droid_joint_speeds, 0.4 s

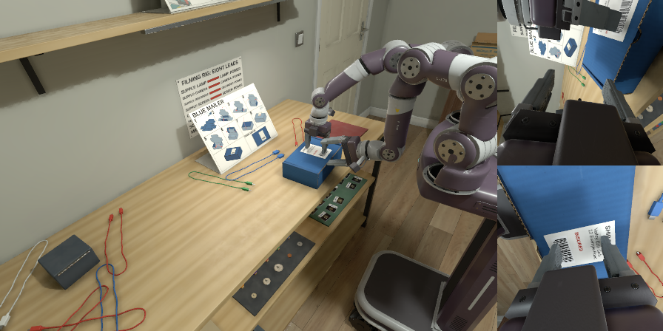R joints -24 46 28 55 0 50 -66, 530 24 101, 2 0 -100, 100 1 2, 66. L joints -24 0 77 106 24 -72 -89, 438 114 160, 94 0 -35, -35 -1 -94, 80. Torso joints 727. Base. Camera 104 955 751, 54 -61 -58, -79 -61 -9

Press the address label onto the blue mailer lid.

[0.00, 0.06, 0.01, -0.03, 0.00, -0.04, 0.00, 0.30, 1.22, -0.27, -0.24, 0.37, -1.21, 0.35, -0.04, 0.15, 0.000, 0.000, 0.000, 0.000]
